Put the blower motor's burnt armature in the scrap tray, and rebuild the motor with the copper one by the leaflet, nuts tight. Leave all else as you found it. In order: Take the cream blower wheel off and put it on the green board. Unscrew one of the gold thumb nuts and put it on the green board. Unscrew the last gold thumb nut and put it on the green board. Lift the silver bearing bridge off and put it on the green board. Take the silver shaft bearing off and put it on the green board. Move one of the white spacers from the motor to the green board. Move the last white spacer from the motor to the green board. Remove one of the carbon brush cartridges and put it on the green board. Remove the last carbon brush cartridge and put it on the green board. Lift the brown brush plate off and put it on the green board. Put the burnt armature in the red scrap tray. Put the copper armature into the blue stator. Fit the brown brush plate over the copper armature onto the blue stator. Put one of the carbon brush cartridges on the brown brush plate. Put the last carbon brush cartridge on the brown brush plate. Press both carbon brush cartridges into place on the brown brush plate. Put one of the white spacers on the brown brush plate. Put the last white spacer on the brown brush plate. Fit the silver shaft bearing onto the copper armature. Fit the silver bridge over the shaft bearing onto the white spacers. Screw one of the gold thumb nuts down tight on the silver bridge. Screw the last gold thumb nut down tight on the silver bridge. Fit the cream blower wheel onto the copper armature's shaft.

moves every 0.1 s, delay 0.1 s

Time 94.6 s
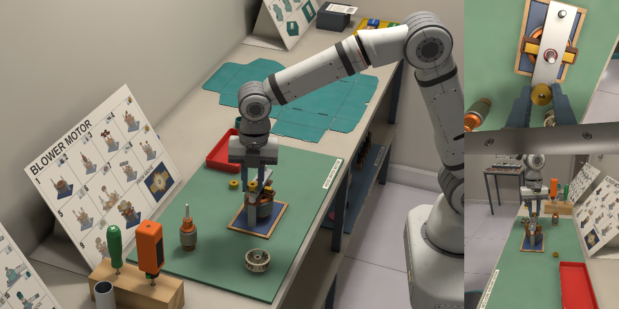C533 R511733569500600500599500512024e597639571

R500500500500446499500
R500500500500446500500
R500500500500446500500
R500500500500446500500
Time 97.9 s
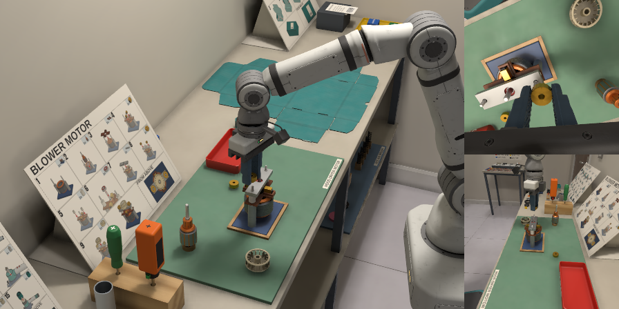C533 R509725566500600500431500428024e598639570

R490513478500548500500
R492515479500548500500
R492516481500548501500
R492518482500548501500
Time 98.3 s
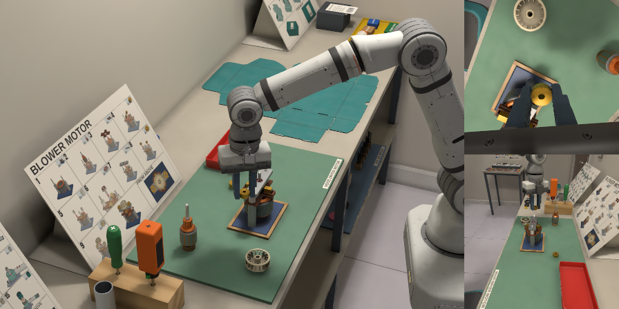C533 R505731555501600500400501499024e591642566

R493519483500549500500
R494521485500549500500
R495523487500548501500
R496524489499548501500
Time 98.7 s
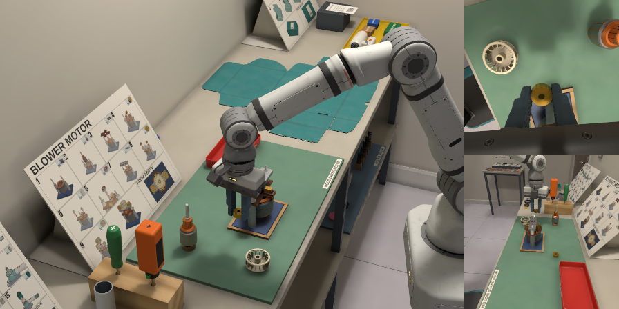C533 R502740548500600501425500566024e586646563

R497525493499549500500
R498526496500548500500
R499526498500546500500
R500524499500544500500
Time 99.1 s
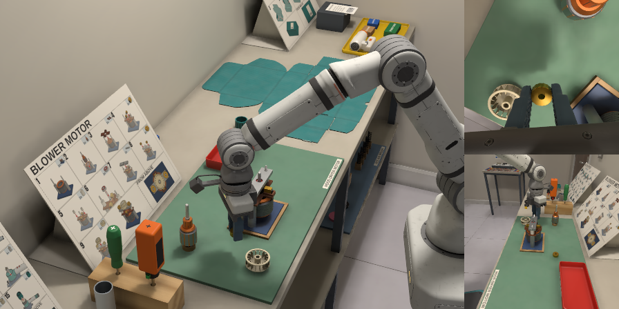C533 R501750545500600500478500598024e582648562

R500520501500537500500
R500516500500528501500
R501513500500517501500
R501510500500508500500
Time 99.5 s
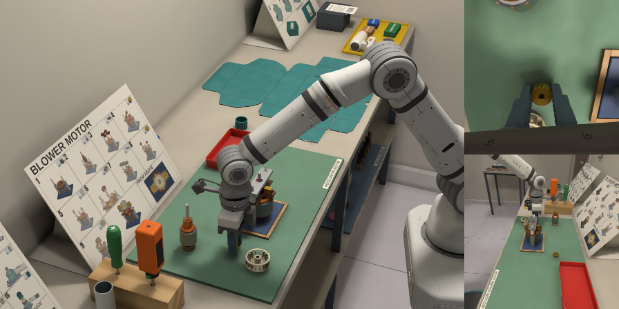C533 R500759545500600500533500595024e578651561

R500505500
hold
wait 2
R500500500500500500512
hold
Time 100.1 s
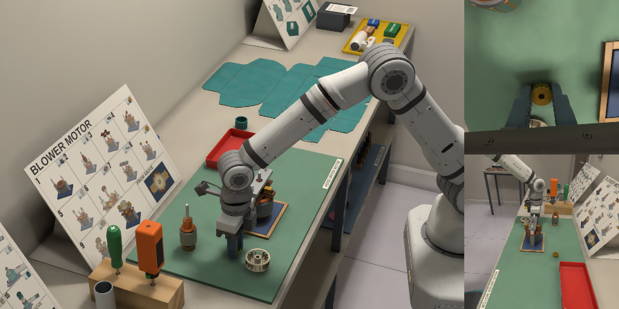C533 R501762545500600500539500592024e577652561

hold
R500499500
R500498500
R500491500
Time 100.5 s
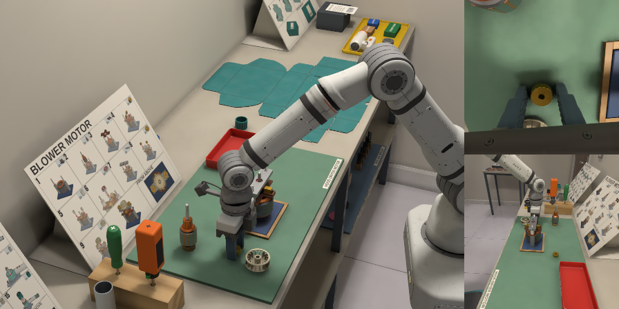C533 R501762545500600500540500592036e577652561

R500483500
R500474500
R500467501500498500508
R502457504500490500500
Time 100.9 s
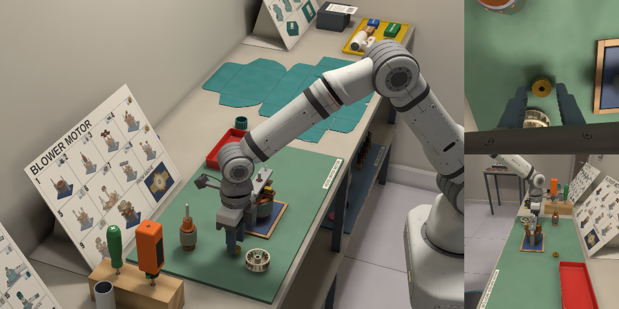C533 R501753545500600500539500592036e581649562

R505451510500481500500
R509451520500470500500
R513456530500461500500
R516465537500455499500
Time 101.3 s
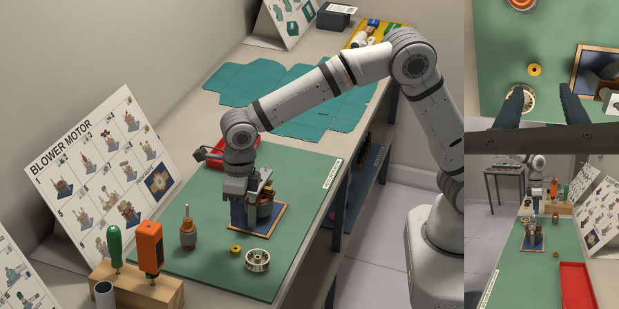C533 R503735550500600500513500599044e589644564

R518474541501453499500
R518484542501452499500
R518491540500452500500
R515501535500452500500
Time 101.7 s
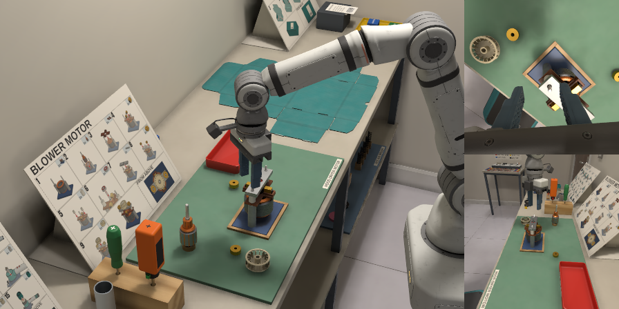C533 R511723569500600500439500579044e601638572

R512510529501455500500
R507524517501472499500
R503532506
R500528500500498500500
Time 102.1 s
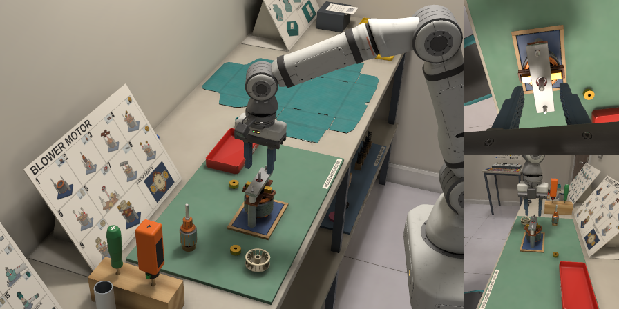C533 R515728579500600500408500540044e602637574

R500517499500500501460
R501507500500500500460
R500502500500500500460
R500500500500500500466
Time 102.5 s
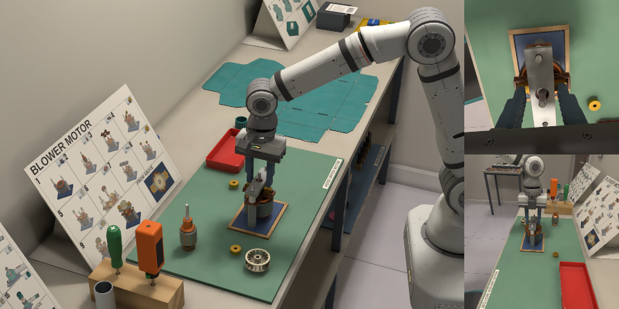C533 R515736579500600500408500539034e599638575

R500500500
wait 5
R500501500
hold
hold
R500492500
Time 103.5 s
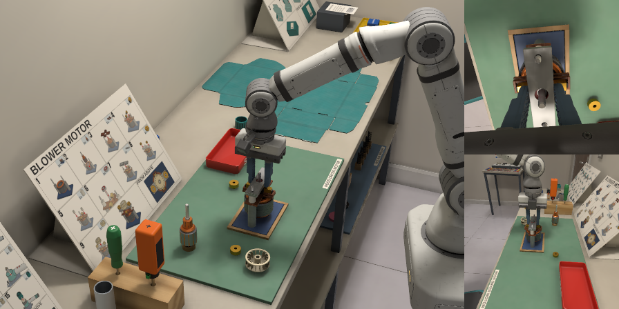C533 R515736579500600500408500539030e599638575

R500482500
R500470500
R503465502
R519478512
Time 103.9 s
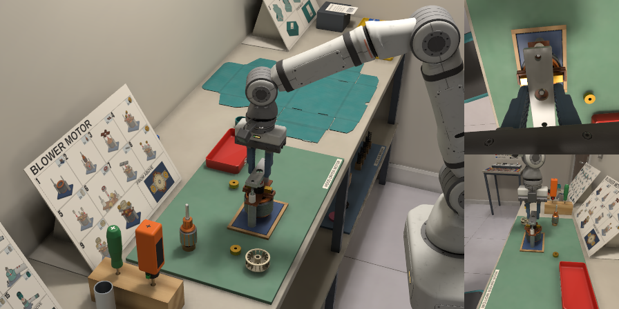C533 R515727579500600500408500539030e602637574

R537497523
R546514527
R545525527
R541534525
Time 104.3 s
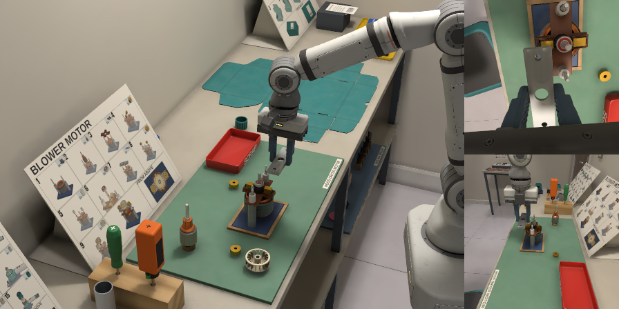C533 R533730590500600499408500539030e617633576

R537539523
R528545517
R519549511
R510547506
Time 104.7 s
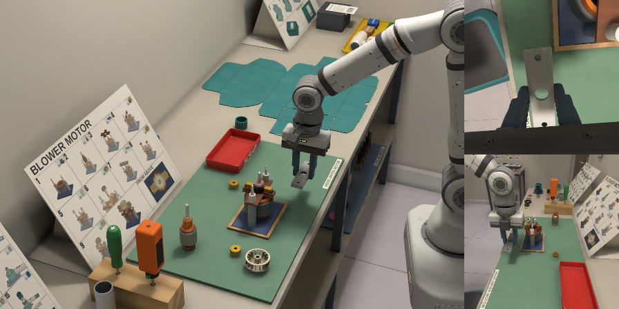C533 R545749598500600499408500539030e616633578

R503539502
R500526500
R500516499
R500507500
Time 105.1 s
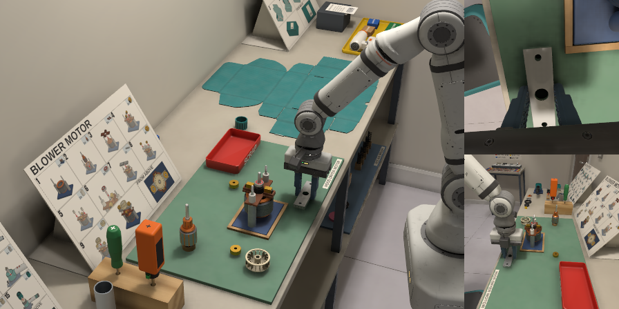C533 R546761598500600500408500539030e609635581

hold
hold
R500501500500500500514
hold
hold
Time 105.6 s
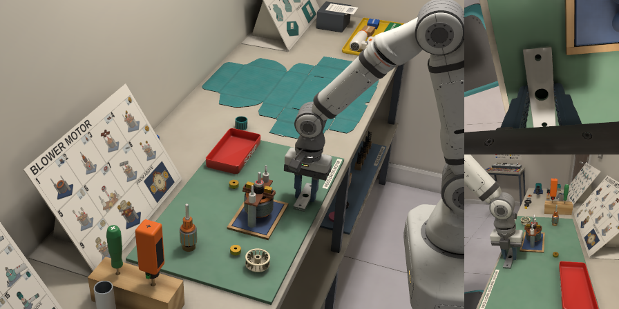C533 R546762598500600500408500539030e607636581

hold
hold
hold
R500496500
R500489500
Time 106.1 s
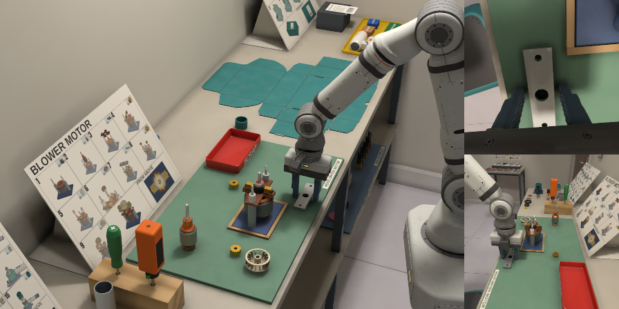C533 R546762598500600500408500539044e608636581

R500480500
R500472500
R496464498500500500490
R489457493
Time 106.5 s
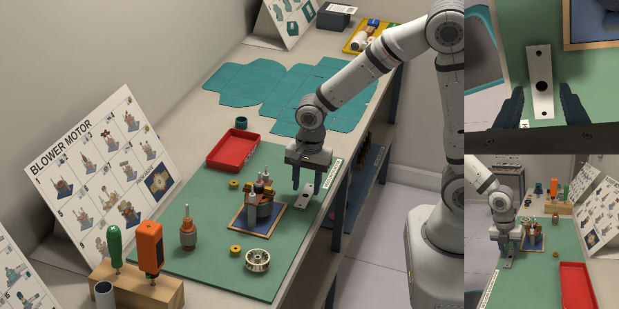C533 R546752598500600500408500539044e615634578

R479454487
R470455482
R463459478
R459463475
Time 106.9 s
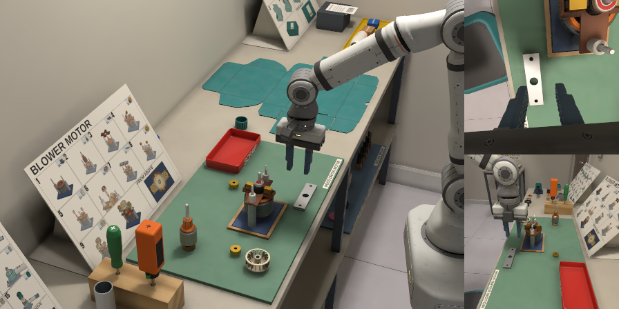C533 R538735593500600500408500539034e618633576

R456470473
R454479472
R464498478
R482522489
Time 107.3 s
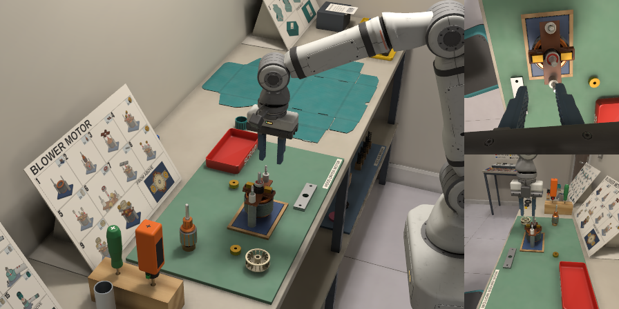C533 R519722582500600500408500538034e608635575

R496534498
R501533500
R501524500
R500515500
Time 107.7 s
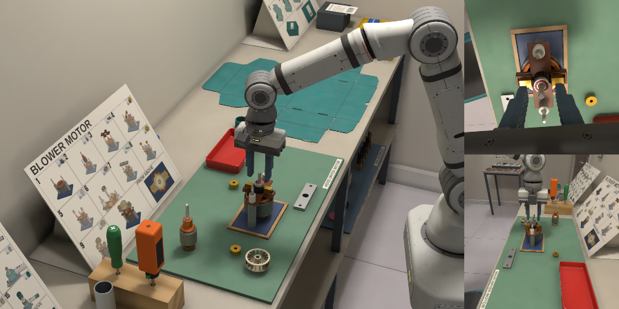C533 R515733579501600500408501539034e600638575

R500508500500500501466
hold
hold
hold
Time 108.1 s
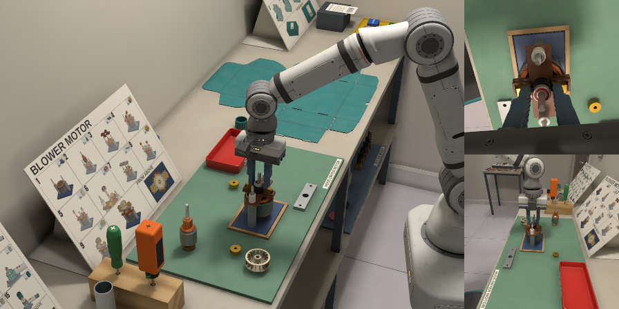C533 R515737579500600500408500539021e599638575

hold
hold
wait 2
R500491500
R500480500
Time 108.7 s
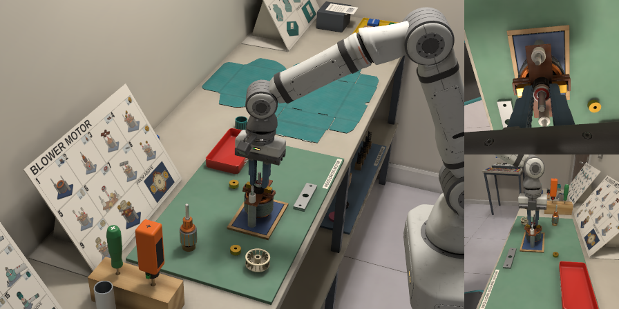C533 R515737579500600500408500539020e599638575

R500468500
R501465497
R505480481
R508500463
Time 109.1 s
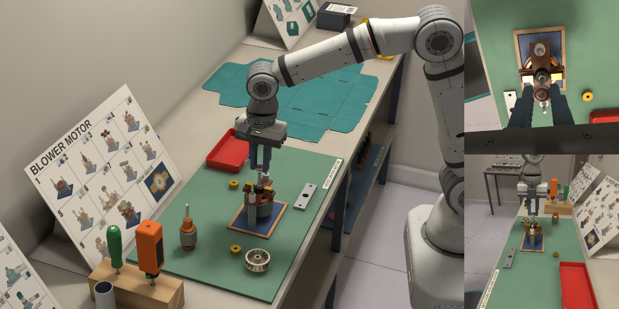C533 R515724578499600500408500539020e603637574

R509517455
R509527457
R508534461
R507539466
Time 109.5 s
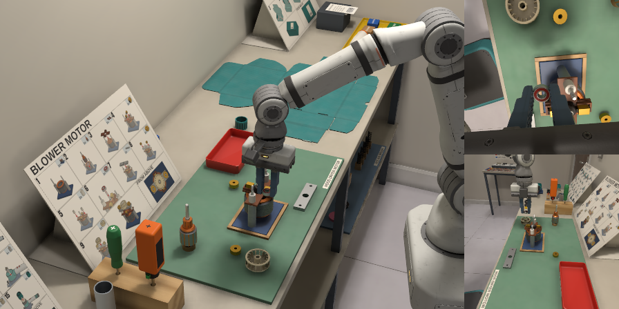C533 R520735557500600500408500539020e603637568

R506544475
R504547484
R502544492
R500538498
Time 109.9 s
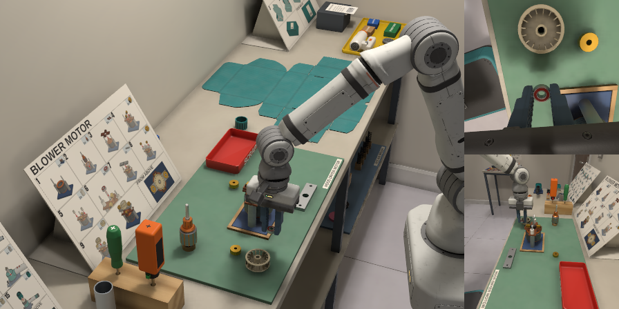C533 R521752550500600500408500538020e598639565

R500527500
R500516500
R501507500
hold
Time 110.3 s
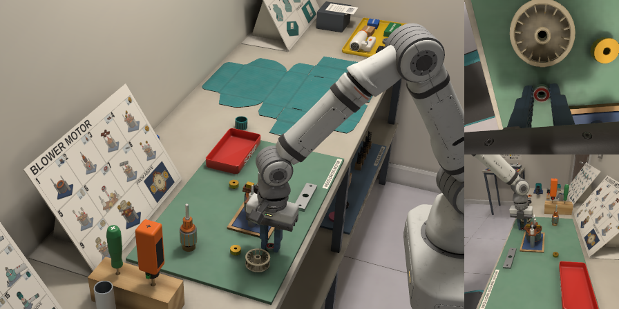C533 R521762550500600500408500539020e591643563

hold
R500501500500500499514
hold
hold
hold
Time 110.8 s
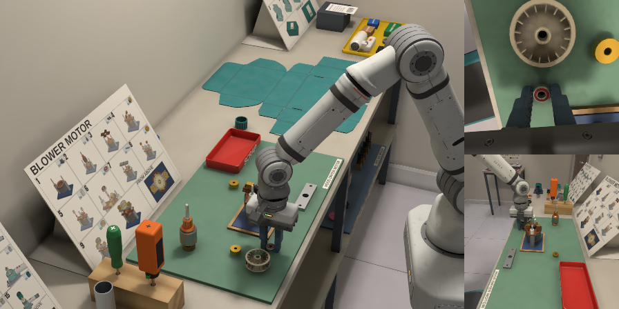C533 R521762550500600500408500539027e590643563

hold
hold
R500494501
R500483501
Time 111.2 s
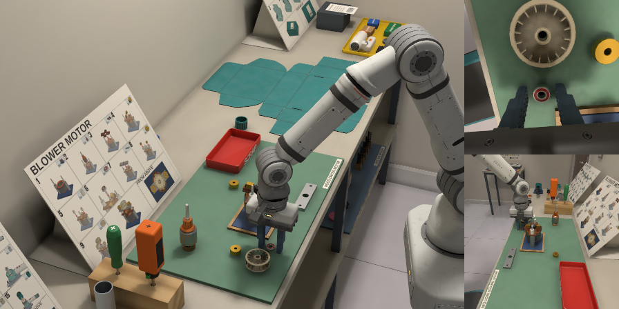C533 R521762550500600500408500539034e591643564

R500470502500500500494
R500460505
R500455512
R499452521
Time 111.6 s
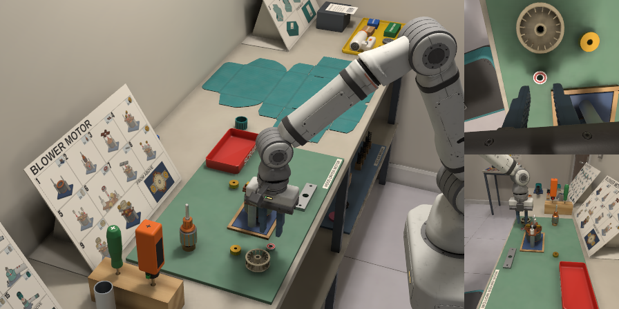C533 R521746552500600500408500539028e599638566

R498454530
R498459538
R498465544
R498471549
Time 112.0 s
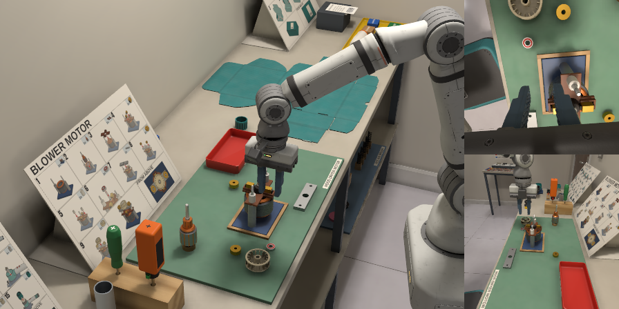C533 R520728568500600499408500538028e607636571

R498480551501501500500
R498492552
R498510540
R499531520
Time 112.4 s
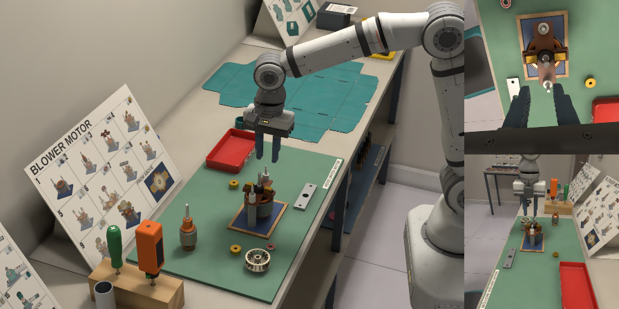C533 R519724589500600500408500539028e607636577

R500541504
R500537499
R500526499
R500517500
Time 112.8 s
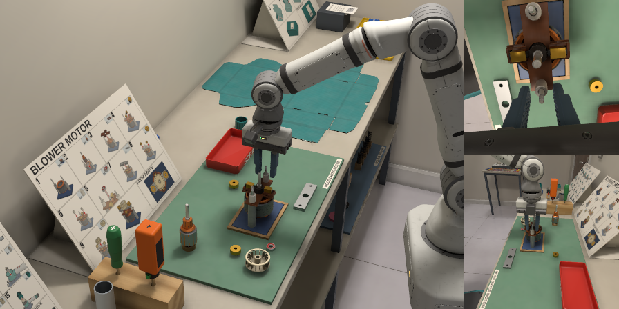C533 R519738590500600500408500539028e602637578

R501509500
R500503500
hold
R500500500500500500472
hold
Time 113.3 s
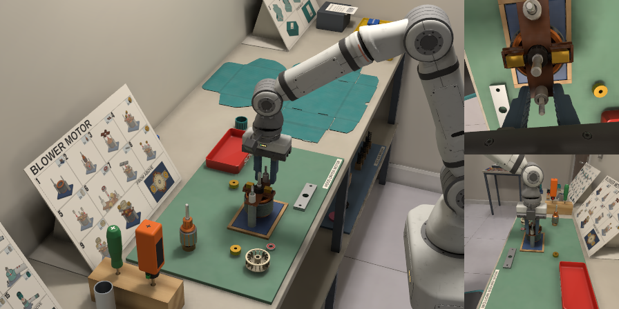C533 R519742590500600500408500539028e600638578

hold
hold
hold
hold
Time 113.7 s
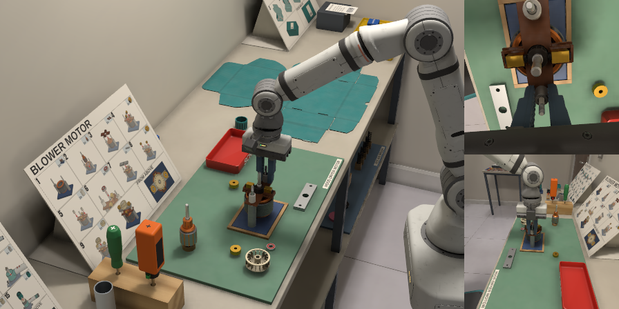C533 R519742590500600500408500539014e600638578

hold
hold
R500489500
R500476500
R500463500
